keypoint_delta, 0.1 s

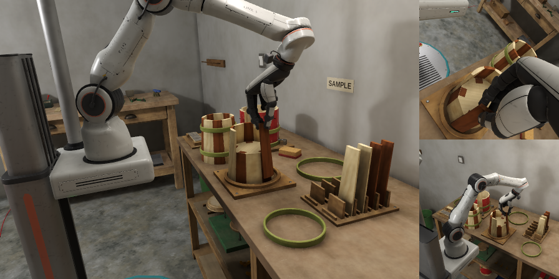R 160 264 987, 4 99 -10, -63 10 77, 4, tips 22 54 176, 33 80 178, 9 78 178, -14 61 79, -31 59 72. Base. Camera 494, -2 30 95, 100 8 0

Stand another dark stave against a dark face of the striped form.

R498510501499500504505499497t501512496i499493498m500493497r500500500l501500500
